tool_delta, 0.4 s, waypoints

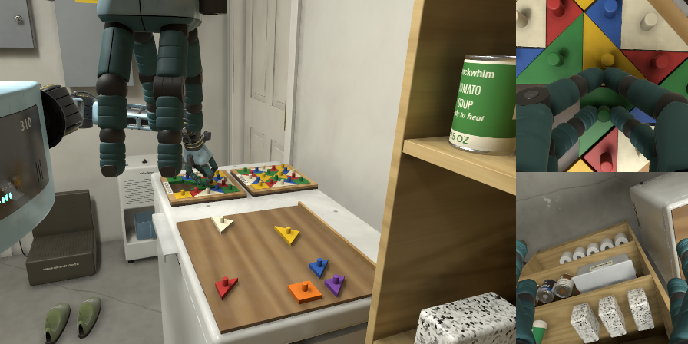R -77 74 307, 0 100 0, -3 0 100, 112, tips 19 -66 131, 19 66 131, -19 66 131, -19 -66 131. L -162 427 1175, 16 91 39, 92 0 -38, 0, tips 19 7 131, 19 -6 131, -19 -10 131, -19 14 131. Base. Camera 473, 1 32 95, 100 -2 0

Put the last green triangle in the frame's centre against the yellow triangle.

R500500500500500500500 L499503503500500500500t500498499i500503498m500506497r500494498 B500500500
